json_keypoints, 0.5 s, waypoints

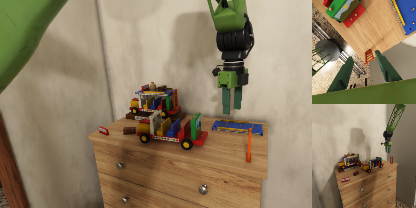R 826 -145 172, 0 0 -100, 93 -37 0, 60. Base. Camera 148 -239 391, 83 49 -27, 49 -87 -8
{"arm": {"points": [826.1, -144.9, 291.7, 788.4, -129.8, 171.8, 863.0, -159.2, 171.5]}, "base": [0.0, 0.0, 0.000]}

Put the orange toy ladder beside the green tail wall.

{"arm": {"points": [813.7, -202.4, 256.5, 772.9, -203.6, 136.7, 853.0, -201.8, 136.2]}}
